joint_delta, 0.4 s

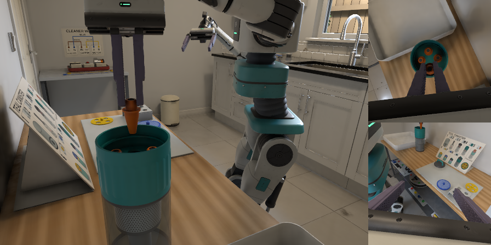R joints -14 58 44 124 -52 91 -43, 314 -262 336, 19 85 -48, 97 -24 -4, 128. L joints 106 77 -86 70 -115 111 91, 387 683 315, -9 34 -94, 96 27 0, 18. Torso joints 388. Camera 261 1101 429, 8 -94 -34, -100 -9 1

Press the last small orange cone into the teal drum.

L419533481541532413548482
